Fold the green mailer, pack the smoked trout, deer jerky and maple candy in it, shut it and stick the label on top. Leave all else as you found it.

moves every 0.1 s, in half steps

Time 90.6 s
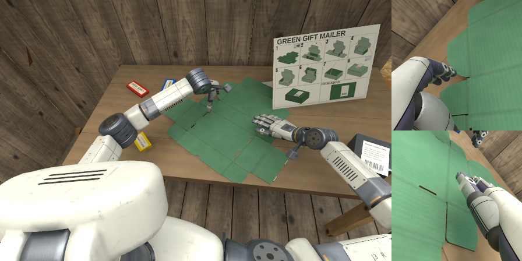C553 R554683372484596522442473577029t556604574i527644597m505653602r482645597l460623585e599632267 L498667418500600500465500406096t515513623i521394624m504393625r488393622l472396602e417633356

hold
hold
hold
hold
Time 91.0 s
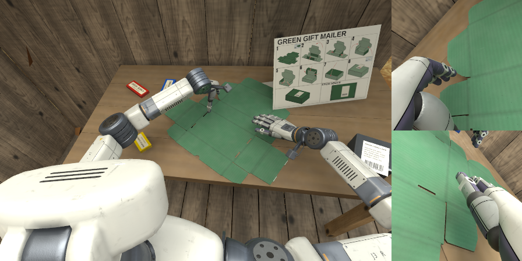C553 R554683373484596521442473577029t556604574i527644597m505653602r482645597l460623585e599632267 L498668419500600500465500406096t515513623i521394624m504393625r488393622l472396602e417633356

hold
hold
hold
hold
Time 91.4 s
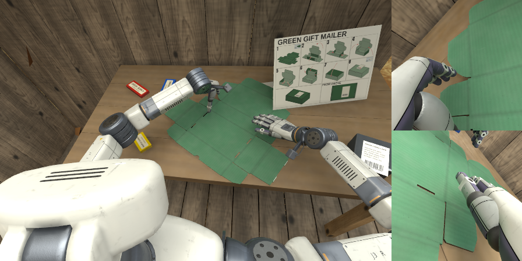C553 R554683373484596521442473577029t556604574i527644597m505653602r482645597l460623585e599632267 L498668419500600500465500406096t515513623i521394624m504393625r488393622l472396602e417633356

hold
hold
hold
hold
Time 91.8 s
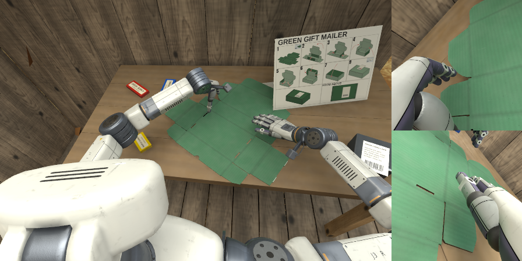C553 R554683373484596521442473577029t556604574i527644597m505653602r482645597l460623585e599632267 L498668419500600500465500406096t515513623i521394624m504393625r488393622l472396602e417633356

R503524499500498500500 L498526496
R506546499502496501500 L497550493500498500500
R504554498502496501500 L497560493
R503548499 L499550497500498500500
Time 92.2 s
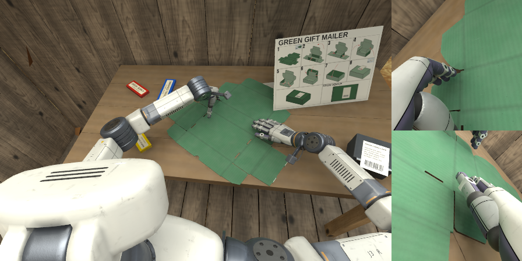C553 R554692373483596522441472575029t556604574i527644597m505653602r482645597l460623585e598635268 L498677418500600500466500406096t515513623i521394624m504393625r488393622l472396602e416637356

R501544498 L499544497
R499540497 L499540497
R495530490498504499500r500499501 L499528497500504500500
R487522480494508499500m500496505 L499522497497508501500
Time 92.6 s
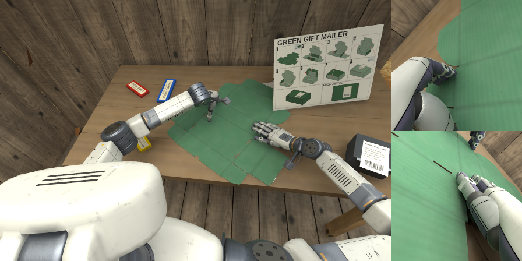C553 R554696372483595525443470576033t556604574i525647593m503658596r481648594l460623585e598637268 L498681417501600502465503406096t516513623i521394624m503392624r488393622l472396602e415641355

R480518468492510497500i501496505l501497503 L499520494496512502500m501503501
R473518457492512497500l500499500 L499520490496516502500
R468518449493514496500i503495506m502494507l500498501 L499520487494518501500m501503502
R466518448492516497500i503494507m502494508r502497505l500500499 L501520487494520501500t499499500m502504502
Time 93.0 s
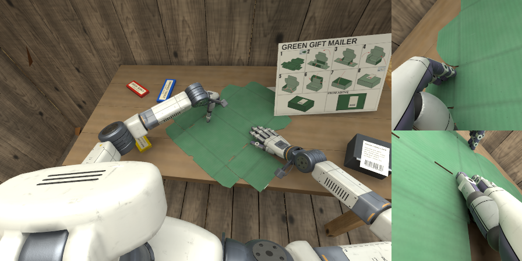C553 R548696364485595527452469582033t556604574i525647593m503658597r481648594l460622585e599633262 L498681415501600502455502411096t515512623i521394624m503391624r488393622l472396602e413641355

R464518449492516497500i503493507m503493508r502496505l500499501 L500520486496520502500
R462518448492516497500i504494507m503492509r502495506 L500520486496520502500m502505502
R460518447492518497500i504493507m503490511r502494507l500499501 L501520484496520502500e486502500
R463518451490518496500m504492510r502494507l500499501 L499520483494520501500t500498500m502505502
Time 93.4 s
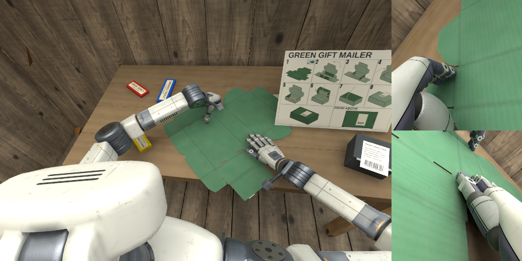C553 R542696355488595529462469587032t556604574i526646594m503657598r482647595l460622585e600631256 L498681413501600503445503417096t515513622i521394624m504392625r488393622l472396602e410642355

R464518456490516496500i503493507m503492510r502494507 L498520485493518503500t500497500m502506502
R468520464492512497500i502492509m503490511r502493508l500500501 L499520487495514504500t500497501
R476512471492508497500i502491510m503491510l500501500 L499520490496512502500t500496501m501508502
R487484483i502493508m504490510r502493508l500501499 Lm501508502
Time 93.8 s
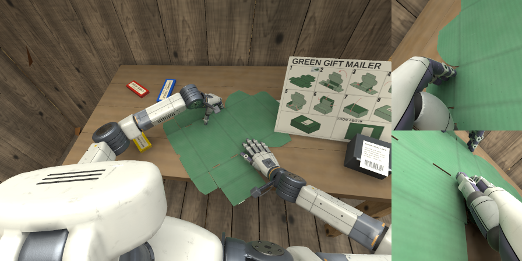C553 R536695348491595530471469590029t556604574i527643597m504654601r482645598l460622586e600632253 L498681410501600503436503423096t515512622i521394624m504393625r488393622l472396602e407642355

R494458494489502498500i502493507m504490511
R497442512492506502500m502492508r502496504 Lt500496501
R495444530496514507500i499503497m499502498r499503497
R494468551498522511500i498505495m497506493r498505494
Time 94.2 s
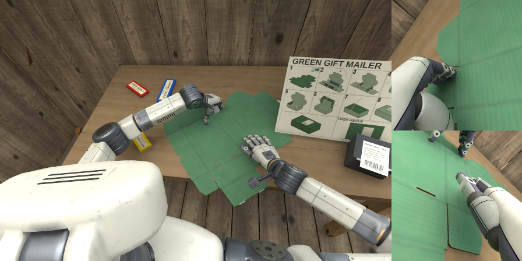C553 R535685350490596527476471593023t556604574i529638602m507646610r484640603l460623585e600630254 L498681410502600502436503424096t516511623i521394624m505393625r488393622l472396602e407642355

R492494566498528515500i498505495m498507493 L497522501
R490506572499532516500i499503497m499504496
R490510572499532516500r500501499
R490510572499534516500
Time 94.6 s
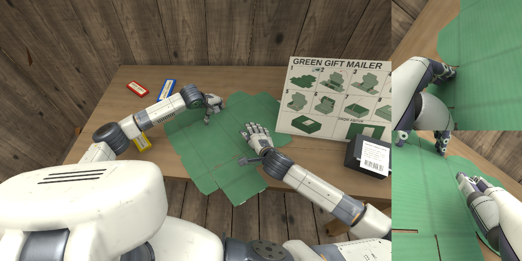C553 R532685366485595529503471596029t556604574i527643597m505653602r482645597l460623585e597642266 L498681410502600502435503424096t516510623i521394624m505394625r488393622l472396602e407642355

R490510572499534516500 Lm499505501
R490508572500532514500 Lm499504501
R493508564499528513500 Lt499498500m498504501
R494506539499518509500
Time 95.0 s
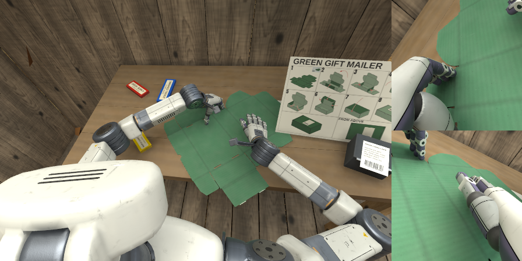C553 R530686379482593532527474593029t556604574i527643597m505653602r482645597l460623585e590654278 L498681409502600502435502424096t516510623i521394624m505394625r488393622l472396602e407642355

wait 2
Lt498498501
hold
Lm499503502
Lt498498500
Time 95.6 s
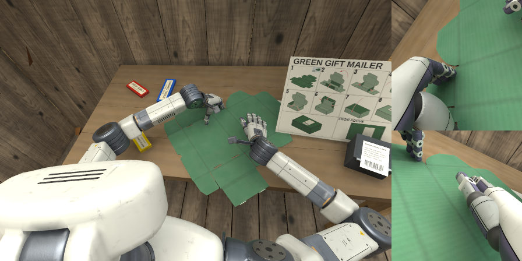C553 R530686379482593532528473592029t556604574i527643597m505653602r482645597l460623585e588655280 L498681409502600502435502424096t516509623i521394624m504394625r488393622l472396602e407642355

R501504506 Lm500503501
R501506506
hold
Lm500503501
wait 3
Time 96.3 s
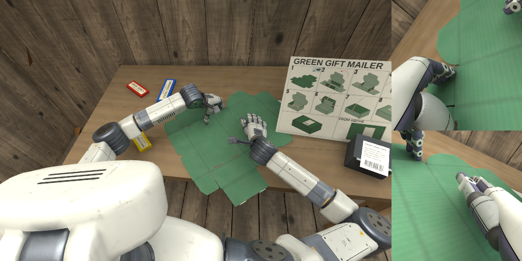C553 R530687380482593532528473592029t556604574i527643597m505653602r482645597l460623585e588655280 L498681409501600502435502424096t515509623i521394624m504393625r488393622l472396602e407642355

Lm500503501
Lt499498500
hold
hold
Lt500499501
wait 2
R518506497 L494530501
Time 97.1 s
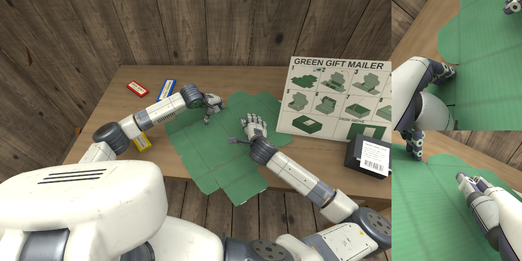C553 R530687380482593532528473592029t556604574i527643597m505653602r482645597l460623585e588655280 L498681410501600502435502424096t515510623i521394624m504393625r488393622l472396602e407642355

R536510492 L494540501
R546514486500498500500 L496548500
R542514489 L494554501
R536512495 Lt500497501m500503502
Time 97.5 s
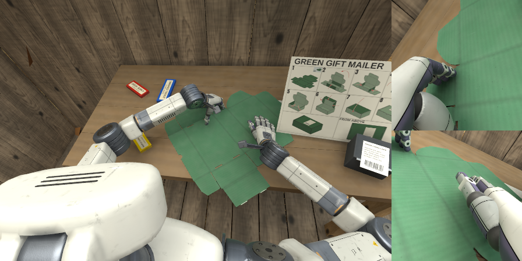C553 R539688376482593533527473592029t556604574i527643597m505653602r482645597l460623585e592651273 L499681410502600502435502424096t515511623i521394624m504393624r488393622l472396602e408642355

R527508498 L492554502
R524508499 L489554503
R523508498 L483554504
R524508499 L480554506
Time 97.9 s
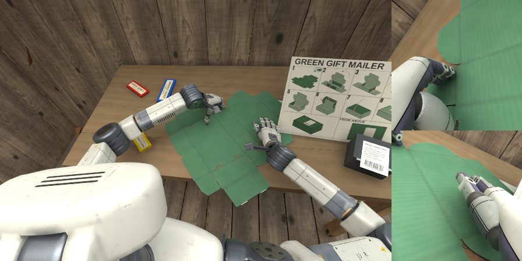C553 R543689375481593533527473592029t556604574i527643597m505653602r482645597l463623585e594648269 L499681410502600502435503424096t516511623i521394624m505393625r488393622l472396602e408642355

R527508498 L479554508t499497500m499504503
R533508497l497500500 L478556510t497498500
R534508498l492500499 L478556510t496498500m497505503
R532510501l489501498 L479556511t494498500m496506502
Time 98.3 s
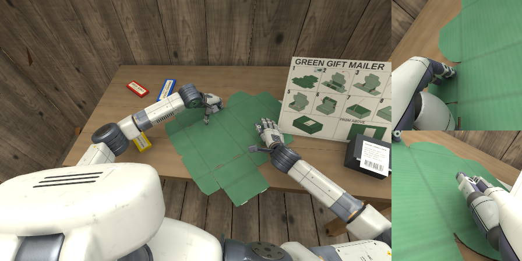C553 R545689373481593532523472593029t556604574i527643597m505653602r482645597l470620588e595646266 L497681410502600501435502424096t521509623i521394624m507391626r488393622l472396602e407642355

R528510504l487502497 Lt492498500m496507502
Rl486502497 Lt491499500m495508502
Rl484503495 Lt489498500m495509502
Rl483503495 Lt488498500m495509501
Rl482503495 Lt487498500m494509501
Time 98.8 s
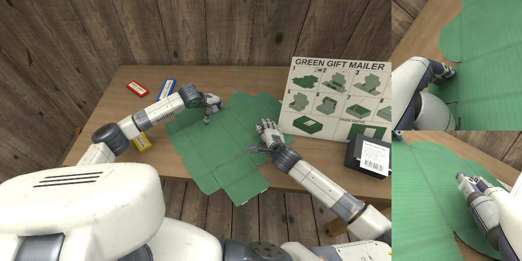C553 R546689373482593532521472594029t556604574i527643597m505653602r482645597l470621587e596645266 L497681410502600501435502424096t521509623i521394624m506391625r488393622l472396602e407642355

Rl481503494 Lt486497500m495510501
Rl480501495
Rl479499497 Lt486496499
Rl478501494 Lt487496499
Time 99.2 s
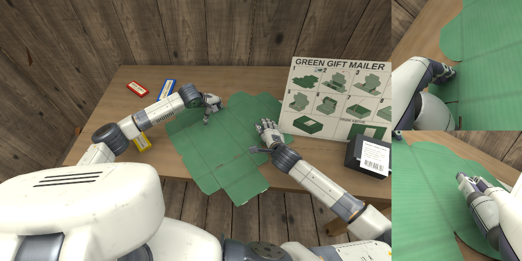C553 R546689373482593532521472594029t556604574i527643597m505653602r482645597l468622587e596645266 L497681410502600501435502424096t517511623i521394624m503394624r488393622l472396602e407642355

Rl478502492 Lt488495500m498508503
Rl481503492 Lt489496500
Rl480502492 Lt487495500m499507503
Rl479502492 L484556507t489495500
Rl478501492
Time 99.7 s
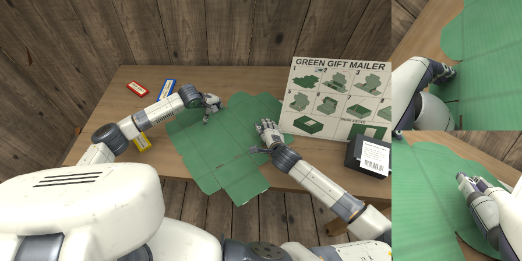C553 R546689373482593532521472594029t556604574i527643597m505653602r482645597l466624585e596645266 L497681410502600502436503424096t513511623i521394624m503394625r488393622l472396602e407642355

Rl478501491 Lm499506502
Rl477500491 Lt492496499
Rl477500491 Lm499507502
Rl476500491 Lt493496500
Rl476500490 Lt494496500
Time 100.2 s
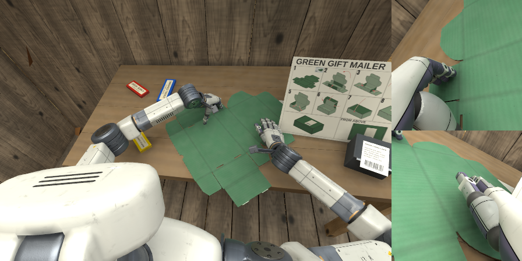C553 R545689373482593532521472594029t556604574i527643597m505653602r482645597l465624585e596645266 L497681410502600502435503424096t513510623i521394624m504394625r488393622l472396602e407642355

Rl476499490 Lt497497500
Rl476499489 Lt500498500m499506503
Rl476500488 Lt497497500
Rl477500489 Lt497497500
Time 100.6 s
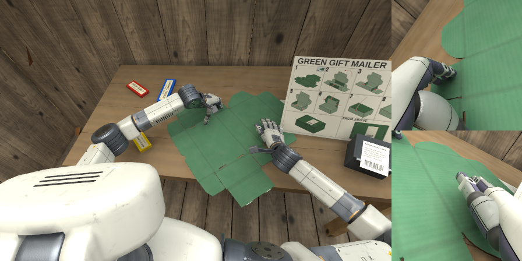C553 R546690373482593531521473594029t556604574i527643597m505653602r482645597l458623582e596645266 L497681410503600502435503424096t518511622i521394624m506392625r488393622l472396602e406643355

Rl481501491 Lt495497500m497509502
Lm496509502
Lm496510502
Rl482500493
Rl483500493 Lm495510503
Rl483500494 Lm495511503
hold
